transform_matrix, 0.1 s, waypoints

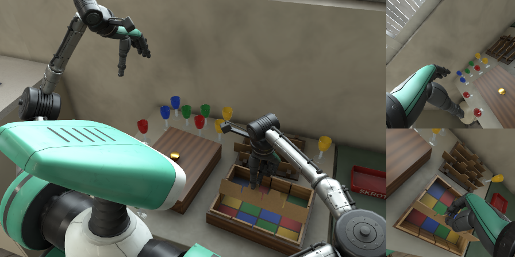R 499 -144 119, -46 -10 -88, 88 7 -46, 0, tips 16 39 124, 24 52 125, 6 53 125, -10 43 56, -22 42 51. L 517 265 395, 0 1 -100, -100 -1 0, 96, tips 15 12 123, 21 -106 124, 4 -106 125, -13 -107 122, -28 -104 102. Base. Camera -97 -338 880, 62 41 -66, 53 -85 -4
right matrix: -0.105 0.883 -0.458 0.499 0.993 0.066 -0.099 -0.144 -0.057 -0.465 -0.884 0.119; gripper: 0.000; thumb: 0.016 0.039 0.124; index: 0.024 0.052 0.125; middle: 0.006 0.053 0.125; ring: -0.010 0.043 0.056; little: -0.022 0.042 0.051
left matrix: 0.005 -1.000 0.004 0.517 -1.000 -0.005 0.006 0.265 -0.006 -0.004 -1.000 0.395; gripper: 0.096; thumb: 0.015 0.012 0.123; index: 0.021 -0.106 0.124; middle: 0.004 -0.106 0.125; ring: -0.013 -0.107 0.122; little: -0.028 -0.104 0.102
base: 0.000 0.000 0.000

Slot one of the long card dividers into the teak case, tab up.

right matrix: -0.101 0.886 -0.453 0.502 0.993 0.064 -0.096 -0.144 -0.056 -0.459 -0.886 0.112; thumb: 0.017 0.049 0.120; index: 0.023 0.048 0.123; middle: 0.006 0.049 0.123; little: -0.021 0.041 0.051
left matrix: 0.004 -1.000 0.000 0.517 -1.000 -0.004 0.005 0.264 -0.005 0.000 -1.000 0.396
